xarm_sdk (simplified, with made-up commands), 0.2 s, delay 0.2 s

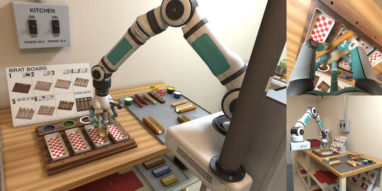R 525 292 105, 0 -1 -100, 39 92 -1, 49, tips 0 -34 146, 28 -9 145, 19 26 147, -19 26 146, -27 -8 145. Base. Camera -286 631 688, 74 -51 -44, -53 -84 9
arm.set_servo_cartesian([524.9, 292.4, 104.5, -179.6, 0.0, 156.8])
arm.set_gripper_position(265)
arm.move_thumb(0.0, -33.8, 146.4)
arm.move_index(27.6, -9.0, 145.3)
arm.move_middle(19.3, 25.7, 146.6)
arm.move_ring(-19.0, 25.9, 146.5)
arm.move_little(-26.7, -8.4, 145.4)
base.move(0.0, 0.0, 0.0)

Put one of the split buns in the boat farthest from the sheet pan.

arm.set_servo_cartesian([530.3, 394.2, 101.5, -180.2, 0.0, 167.9])
arm.set_gripper_position(188)
arm.move_thumb(0.0, -30.6, 145.4)
arm.move_index(27.9, -9.0, 145.3)
arm.move_middle(18.9, 23.9, 146.2)
arm.move_ring(-17.5, 23.1, 145.6)
arm.move_little(-26.6, -8.3, 145.4)
